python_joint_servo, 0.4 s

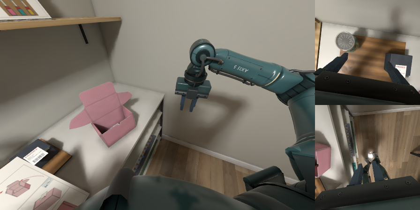R joints 88 56 -72 120 -83 104 -88, 385 -222 1130, 1 1 -100, -48 -88 -1, 27. L joints 108 98 -113 89 74 -70 42, 368 652 1024, 23 25 -94, 73 -68 0, 110. Torso joints 488. Base. Head -15 41. Camera 110 -22 1423, 72 -20 -66, -27 -96 0
right.servo_j([1.530, 0.983, -1.259, 2.086, -1.453, 1.809, -1.529])
right.gripper.move(0.027)
left.servo_j([1.879, 1.713, -1.966, 1.562, 1.295, -1.219, 0.732])
left.gripper.move(0.110)
torso.move(0.488)
base.move(0.000, 0.000, 0.000)
head.move(-0.269, 0.721)

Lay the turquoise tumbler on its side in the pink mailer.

left.servo_j([1.828, 1.690, -1.978, 1.245, 1.440, -1.098, 0.429])
head.move(-0.268, 0.721)
